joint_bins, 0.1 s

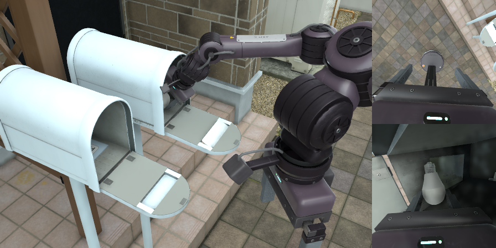R joints 33 84 -37 70 -50 -23 25, 505 -731 1112, 41 -48 -78, 51 -59 63, 57. L joints 147 5 -116 86 -77 57 164, 444 -3 1370, 0 0 -100, 0 -100 0, 110. Torso joints 891. Camera 656 298 1835, -17 -76 -63, -98 22 0

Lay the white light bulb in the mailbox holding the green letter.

128 128 128 128 128 128 128 167 128 128 128 128 128 128 128 255 128
